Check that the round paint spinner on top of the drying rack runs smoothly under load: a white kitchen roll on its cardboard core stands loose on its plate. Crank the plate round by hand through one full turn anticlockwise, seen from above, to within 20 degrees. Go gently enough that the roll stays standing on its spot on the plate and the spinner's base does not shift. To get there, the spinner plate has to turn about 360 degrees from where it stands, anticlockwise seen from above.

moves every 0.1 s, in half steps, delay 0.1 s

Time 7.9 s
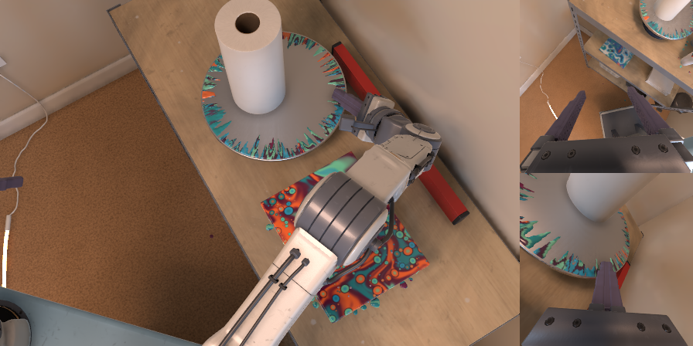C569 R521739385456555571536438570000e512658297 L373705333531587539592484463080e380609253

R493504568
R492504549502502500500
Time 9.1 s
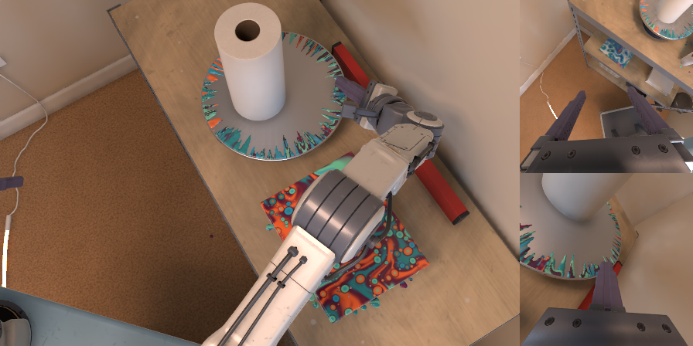C569 R522735382458555572537438569000e511651293 L373705333531587539592484463080e380609253

R440492385492498497500
R421494397492500497500
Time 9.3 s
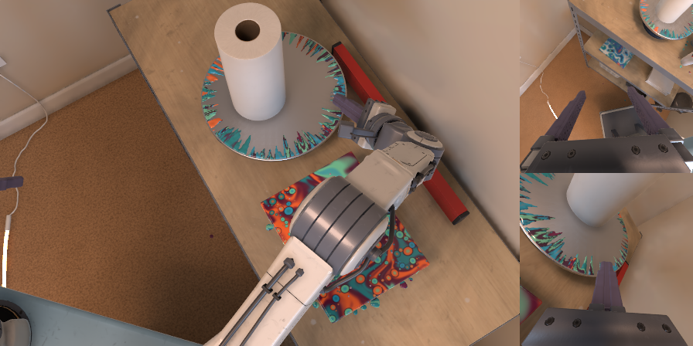C569 R518734372458557571536439570000e510643288 L373705333531587539592484463080e380609253

R405496409492500497500
R391498427492502497500
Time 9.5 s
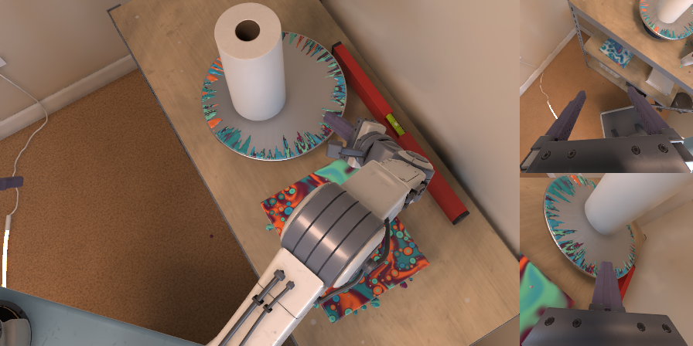C569 R512733363459559570536440571000e506637285 L373705333531587539592484463080e380609253

R382500444494504497500
R375502466496504497500
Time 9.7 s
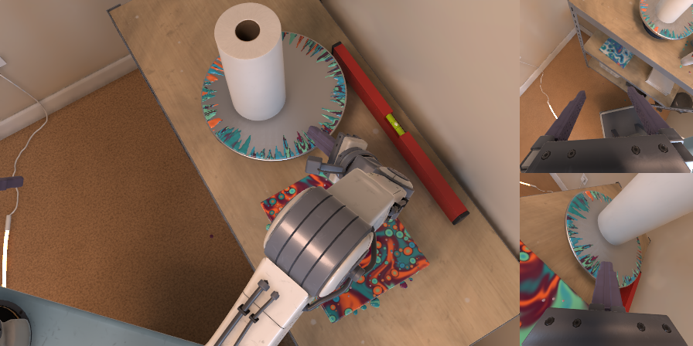C569 R505733359460560569535440572000e503634284 L373705333531587539592484463080e380609253

R373504485496506497500
R374506508498508500500
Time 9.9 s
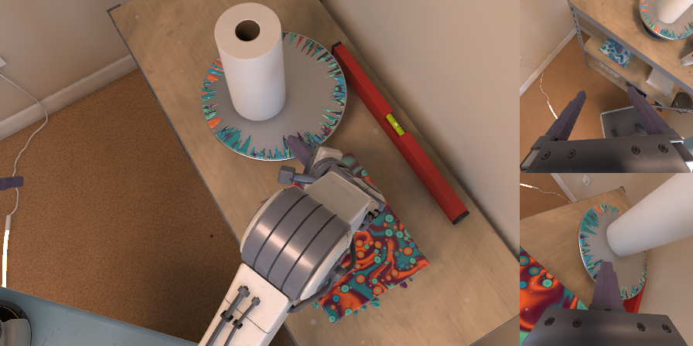C569 R494733355461561569536441572000e498630283 L373705333531587539592484463080e380609253

R377506528500508500500
R385508547502510502500
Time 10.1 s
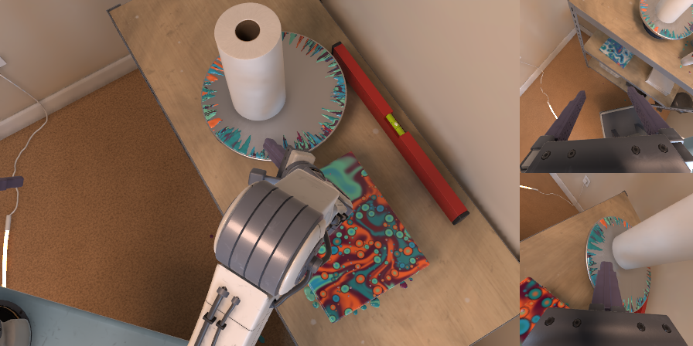C569 R481734355464562570538441571000e488627286 L373705333531587539592484463080e380609253

R395510565502510502500
R409512581504512503500
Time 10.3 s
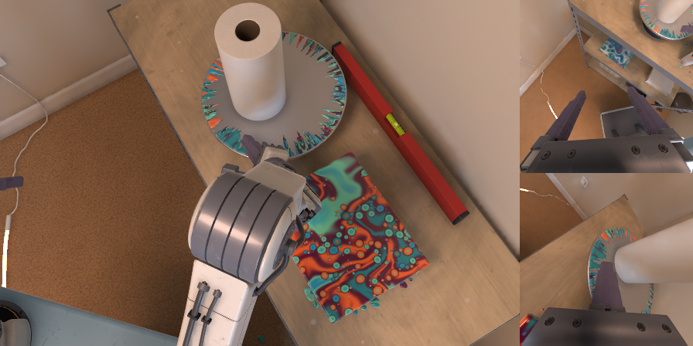C569 R471734360466561571540441570000e481628290 L373705333531587539592484463080e380609253

R426512591506512503500
R447514580504512503500
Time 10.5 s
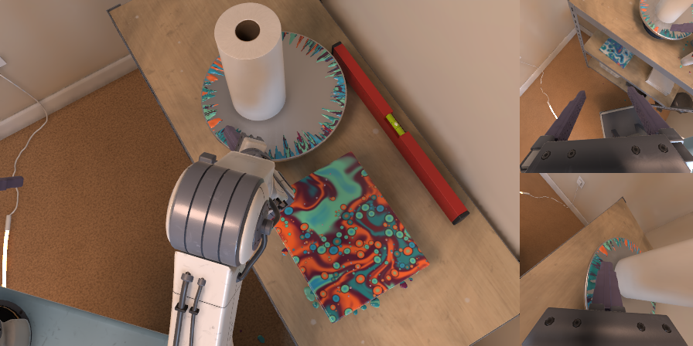C569 R465735365467561572542441569000e478629292 L373705333531587539592484463080e380609253

R468516562504508501500
R485518536502506500500
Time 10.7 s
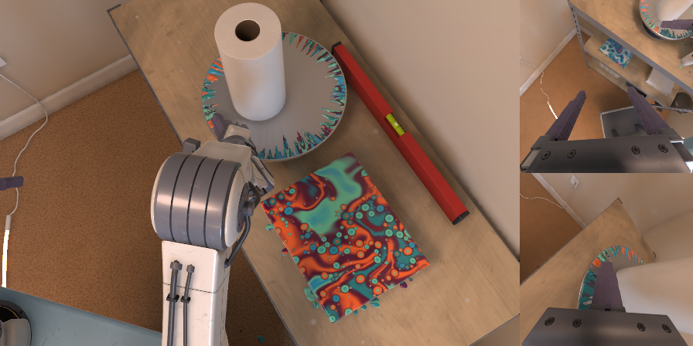C569 R459737374470559575546440566000e473633297 L373705333531587539592484463080e380609253

R496522516
R499516504
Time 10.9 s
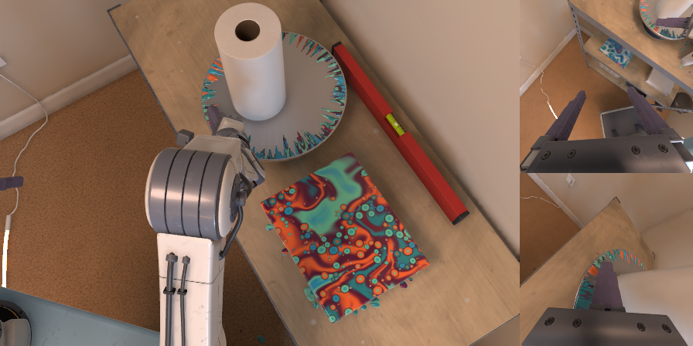C569 R458738376471559575547440565000e472635299 L373705333531587539592484463080e380609253

hold
hold
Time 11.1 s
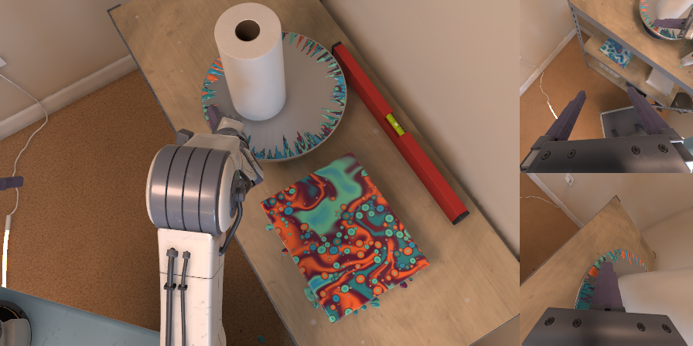C569 R457740377471559576547440565000e472635299 L373705333531587539592484463080e380609253

R502504498500500500500
hold
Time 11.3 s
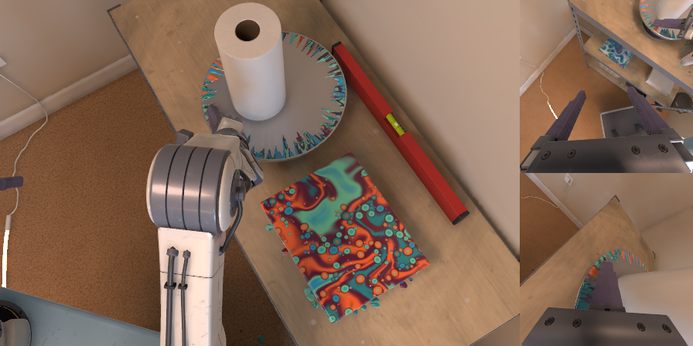C569 R457740377471558576547439564000e472635300 L373705333531587539592484463080e380609253

hold
hold
R503504492
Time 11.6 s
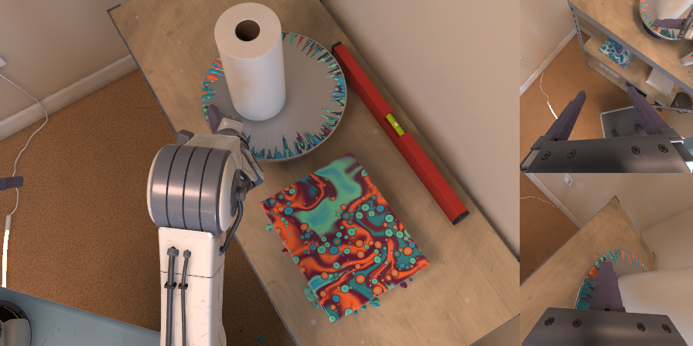C569 R457740377471558576547439564000e472635300 L373705333531587539592484463080e380609253

R506504485498498500500
R514504472498496500500
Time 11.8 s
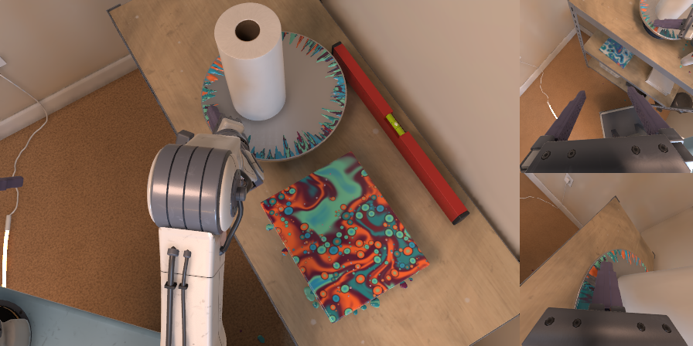C569 R458740376471558576547439564000e472635300 L373705333531587539592484463080e380609253

R522504458496494497500
R533504446496492497500
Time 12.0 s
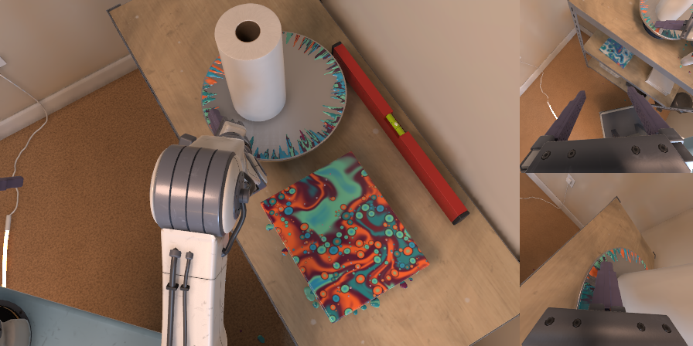C569 R459740374469558576546440565000e473635299 L373705333531587539592484463080e380609253

R544504439494492497500
R557504437494492497500
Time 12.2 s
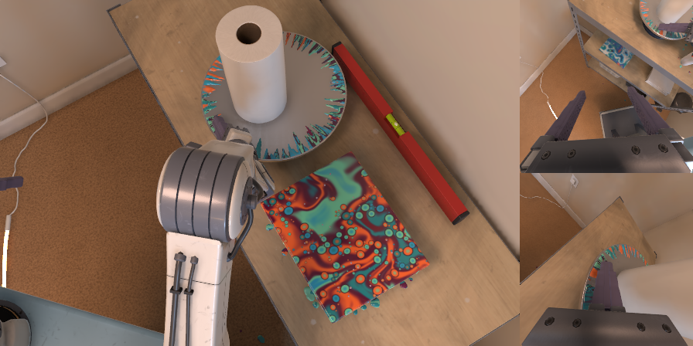C569 R461740369468559574544440567000e475634298 L373705333531587539592484463080e380609253

R567504438494492497500
R574504445496492497500
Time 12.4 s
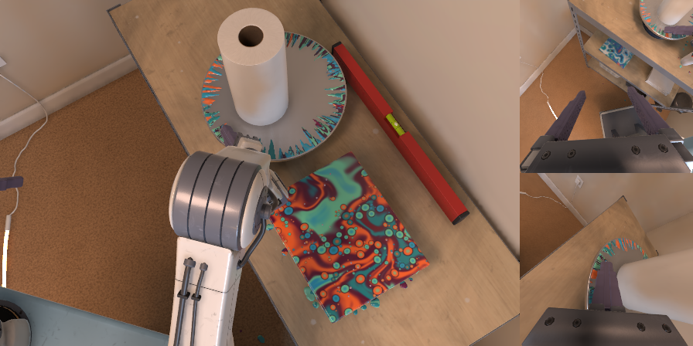C569 R468740363466560572541441569000e482632294 L373705333531587539592484463080e380609253

R581504454498492498500
R586504463498492500500
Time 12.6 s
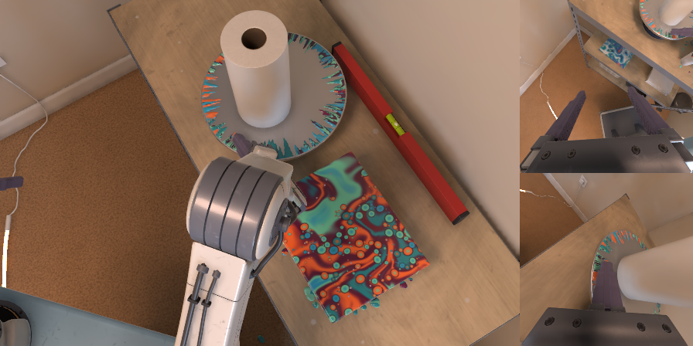C569 R472740360465561571540441570000e484632293 L373705333531587539592484463080e380609253

R590504474498494500500
R593504484500494500500
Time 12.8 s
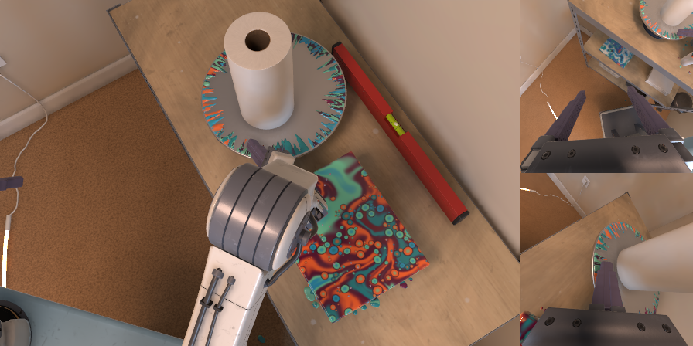C569 R480740357463561570538441571000e490632290 L373705333531587539592484463080e380609253

R594504494
R592504506502496498500
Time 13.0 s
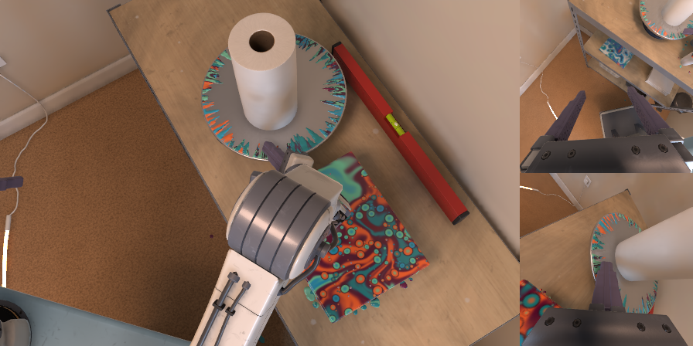C569 R487740355461561569537441572000e495633288 L373705333531587539592484463080e380609253

R591504516502496500500
R589504528502496500500
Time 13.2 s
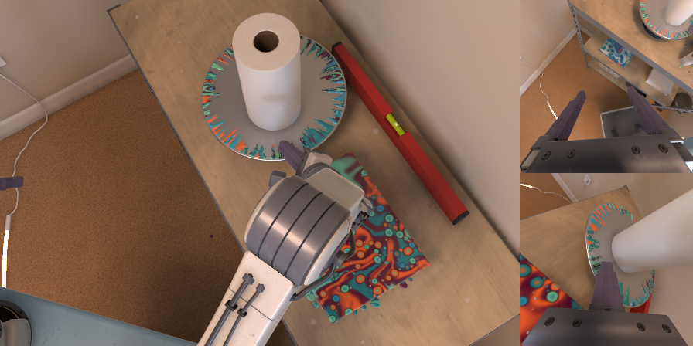C569 R495740356461560569536441572000e500634287 L373705333531587539592484463080e380609253

R586504537502496500500
R581504547502498500500
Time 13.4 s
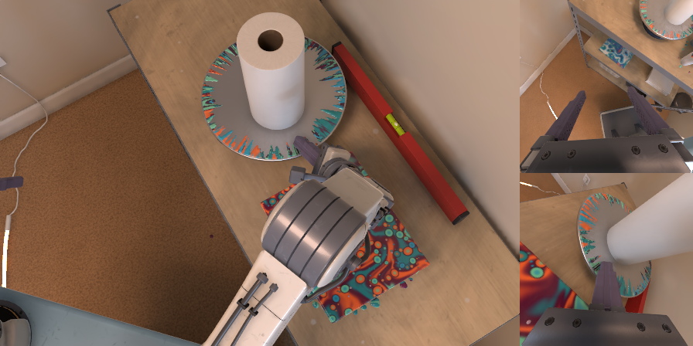C569 R502740359459560569535440572000e504637287 L373705333531587539592484463080e380609253

R573504556504498503500
R566504563
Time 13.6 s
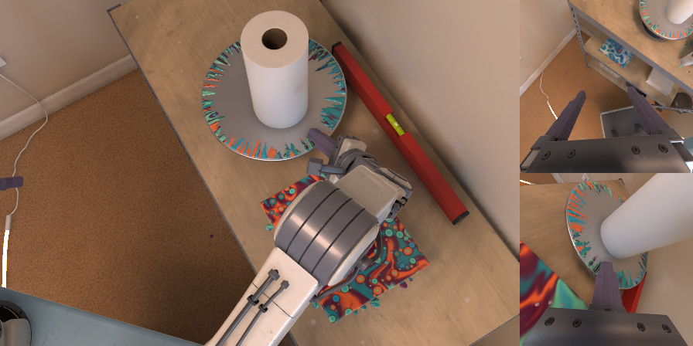C569 R509740363458559569535440572000e507640288 L373705333531587539592484463080e380609253

R559504570504500503500
R548504577
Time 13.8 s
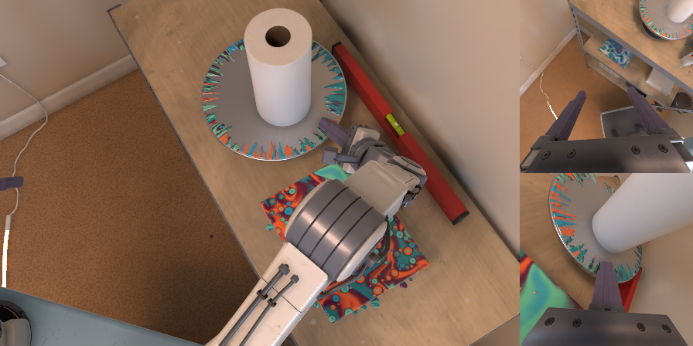C569 R516739370457557570535439571000e511647291 L373705333531587539592484463080e380609253

R540504582504502503500
R529504585504502503500
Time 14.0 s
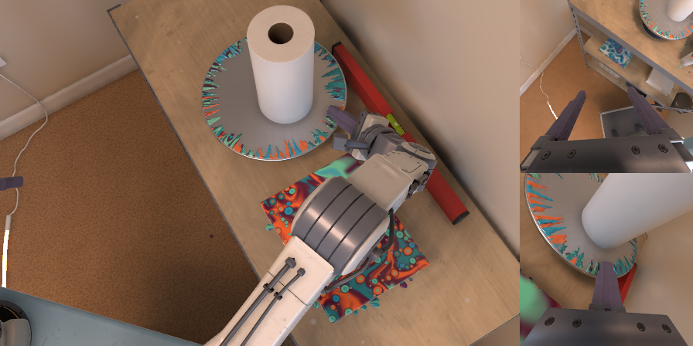C569 R519739377457556571536439571000e512652293 L373705333531587539592484463080e380609253

R519504587504502503500
R507504588504502501500
